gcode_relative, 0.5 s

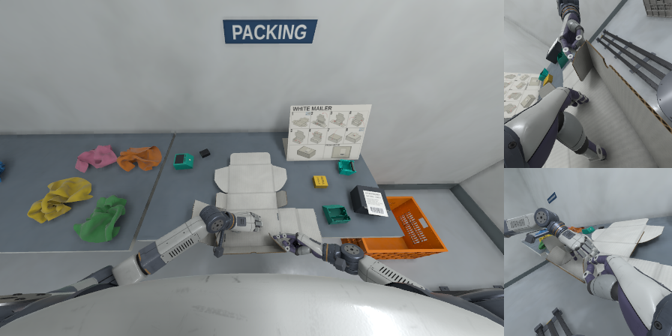R 251 -125 854, -28 79 -55, 89 43 15, 0, tips 33 78 94, 29 110 122, 6 40 64, -10 38 59, -22 38 54. L 351 23 815, 17 -2 -98, -5 100 -2, 96, tips 15 11 122, 21 -100 126, 4 -106 125, -13 -107 122, -28 -105 102. Base. Head 0 53. Camera 122 0 1557, 60 0 -80, 0 -100 0

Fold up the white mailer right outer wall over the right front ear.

T1 G91 G1 X8.1 Y-16.7 Z3.0 A2.0 B1.4 C-1.0 S0.0
T2 G91 G1 X0.0 Y0.0 Z0.0 A0.0 B0.0 C0.0 S84.3
T2 M100 (thumb) -0.3 0.8 -1.3
T2 M100 (index) 0.0 -2.2 -0.2
